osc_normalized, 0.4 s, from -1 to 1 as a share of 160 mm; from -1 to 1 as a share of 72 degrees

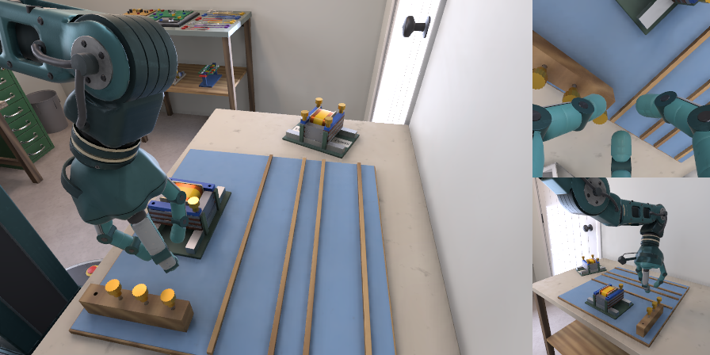R 554 -80 129, 19 3 -98, 94 29 19, 31, tips 0 -24 153, 20 12 152, -21 12 153. Base. Camera 757 -287 455, -21 74 -64, 97 25 -3

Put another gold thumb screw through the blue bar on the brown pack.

[-0.102, -0.126, -0.020, -0.019, 0.016, 0.508, 0.59, 0.000, 0.000, 0.000, 0.000, 0.000, 0.000, 0.000, 0.000, 0.000, 0.000, 0.000, 0.000]
